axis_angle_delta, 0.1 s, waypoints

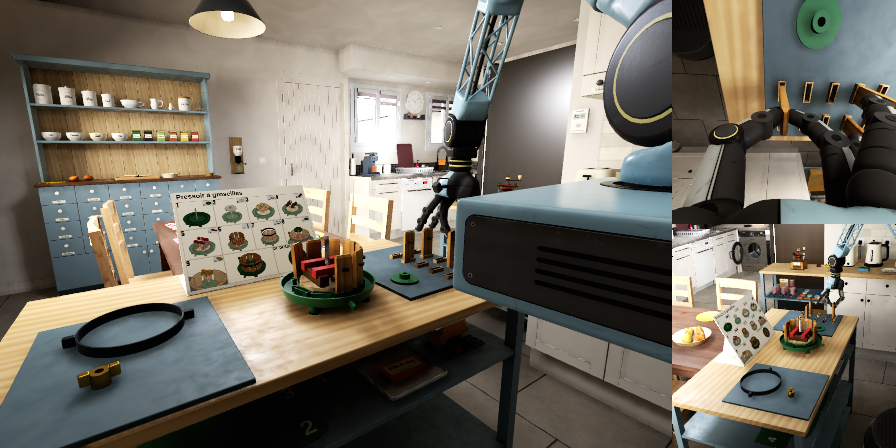R 566 -344 141, 5 0 -100, 100 -8 5, 3, tips 0 -14 175, 30 105 171, 0 12 178, -30 108 170. Camera 8 475 360, 79 -58 -19, -59 -81 -2

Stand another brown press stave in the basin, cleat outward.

position: 0.2 1.1 9.4; rotation: -0.01 -0.02 -1.00 6.7; gripper: 0.0; thumb: 0.0 2.9 -1.6; index: 0.0 -0.9 0.5; middle: 0.0 -4.4 -3.0; ring: 0.0 -0.2 0.1
